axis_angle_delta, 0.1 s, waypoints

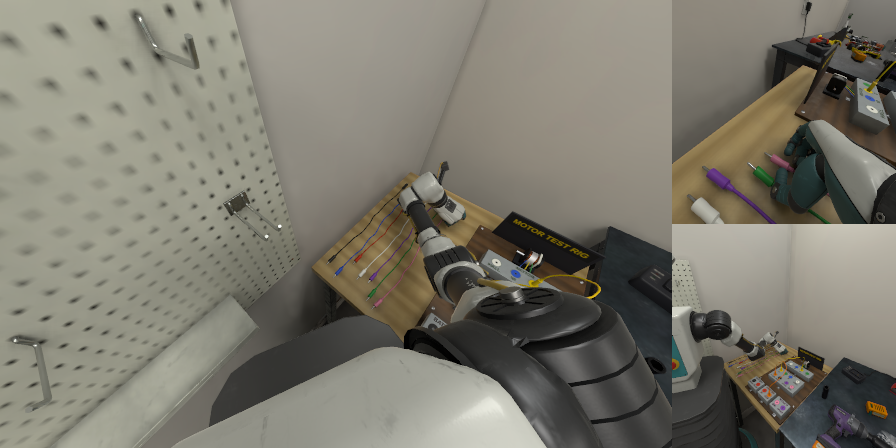R 397 -621 -3, 23 -32 -92, -81 -59 0, 10, tips 18 29 106, 18 65 108, 6 44 74, -10 40 66, -21 39 60. Base. Head -22 53. Camera 61 -32 666, 55 -22 -81, -37 -93 0

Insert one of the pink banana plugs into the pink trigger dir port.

position: 0.0 0.0 -0.2; rotation: 0.22 0.97 -0.06 0.2; gripper: 0.4; thumb: 0.0 0.4 0.0; index: 0.1 -0.5 0.0; middle: 0.0 0.0 0.0; ring: 0.0 0.0 0.1; little: 0.0 0.0 0.0
base: 0.0 0.0 0.0
head: 0.2 -0.6
